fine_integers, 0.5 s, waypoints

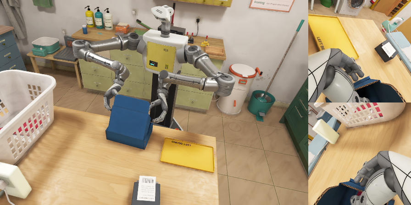R 644 -93 165, 65 63 -43, 45 -77 -45, 28, tips 15 29 134, 25 72 135, 6 73 135, -11 74 131. L 622 131 166, 75 -50 -44, -30 -85 44, 46, tips 13 -19 134, 25 -81 136, 7 -82 135, -11 -84 131. Base. Camera 1405 398 927, -74 -24 -63, -36 93 7
64353,-9284,16544,-22084,-2769,-11220,2787,1493,2855,13421,2483,7200,13500,647,7322,13513,-1096,7372,13137,62242,13139,16582,22781,-838,12140,4635,1333,-1887,13444,2494,-8099,13560,669,-8185,13543,-1100,-8362,13083,0,0,0

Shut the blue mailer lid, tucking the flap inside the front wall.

56743,-8992,21544,-22933,-5714,-10736,1207,1670,3723,13421,2484,6504,13505,645,6437,13518,-1094,6460,13144,62893,19816,20582,22286,-1849,10206,7765,1075,-355,13416,2499,-9742,13539,670,-9778,13539,-1102,-9838,13088,23,5,-2
